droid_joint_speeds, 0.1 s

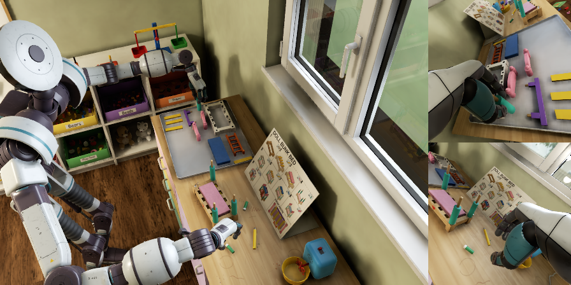R joints 62 52 -39 89 87 -57 -35, 779 -301 209, 11 14 -98, 61 77 18, 40, tips 22 27 153, 34 88 154, 9 88 154. L joints 21 56 13 77 87 -77 -65, 568 679 105, -1 0 -100, -71 70 1, 16, tips 22 -38 153, 34 -74 154, 9 -74 155. Torso joints 496. Base. Camera 843 -1106 1564, -8 70 -71, 100 6 -5

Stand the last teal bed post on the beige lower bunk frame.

[0.00, 0.00, 0.00, 0.00, 0.00, 0.00, 0.00, 0.66, 0.000, 0.000, 0.000, 0.000, 0.000, 0.000, 0.000, 0.000, 0.000, -0.10, 0.07, 0.10, 0.38, 0.00, -0.04, 0.35, 0.99, 0.000, 0.000, 0.000, 0.000, 0.000, 0.000, 0.000, 0.000, 0.000, 0.000, 0.000, 0.000, 0.00]
